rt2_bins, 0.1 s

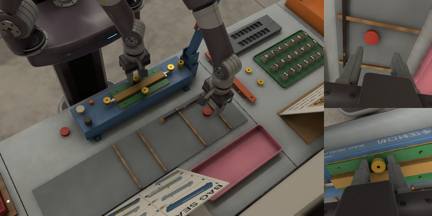R 293 79 85, 0 0 -100, 3 100 0, 34. L 539 240 78, -1 0 -100, 100 1 -1, 52. Base. Camera 868 -244 973, -40 32 -86, 56 83 5

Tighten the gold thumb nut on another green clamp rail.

0 128 128 128 128 128 133 252 128 128 128 128 128 128 115 128 128 128
